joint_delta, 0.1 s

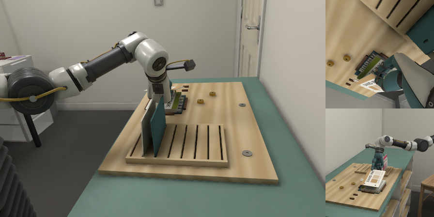R joints 72 -11 41 23 -84 135, 751 3 106, 50 81 -30, -21 -22 -95, 0, tips 14 40 124, 24 51 125, 5 53 125, -10 43 56, -22 41 51. Torso joints 255. Base. Camera 478 -728 404, 29 86 -43, 93 -35 -9

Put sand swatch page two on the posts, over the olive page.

R501501488504502501500t506532484i495484492m500484491r500500500l500500500 B500500500
